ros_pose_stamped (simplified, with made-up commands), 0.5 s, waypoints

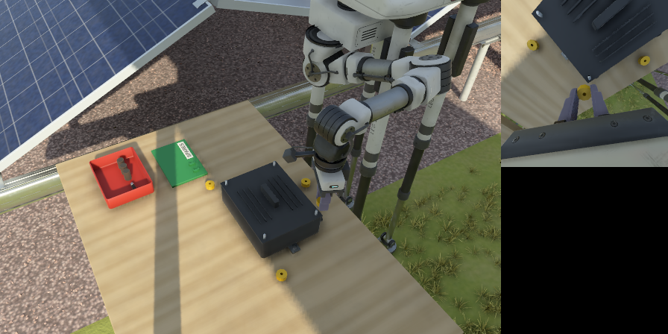R 546 402 132, 0 0 -100, -43 -90 0, 23. Base. Camera 1036 902 914, -36 -61 -70, -86 51 0
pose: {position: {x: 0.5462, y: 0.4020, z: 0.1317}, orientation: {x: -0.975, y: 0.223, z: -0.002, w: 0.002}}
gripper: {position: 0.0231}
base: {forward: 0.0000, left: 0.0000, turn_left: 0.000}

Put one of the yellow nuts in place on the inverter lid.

pose: {position: {x: 0.5457, y: 0.3877, z: 0.1261}, orientation: {x: -0.991, y: 0.130, z: 0.000, w: 0.001}}
gripper: {position: 0.0132}
base: {forward: -0.0002, left: 0.0001, turn_left: 0.000}
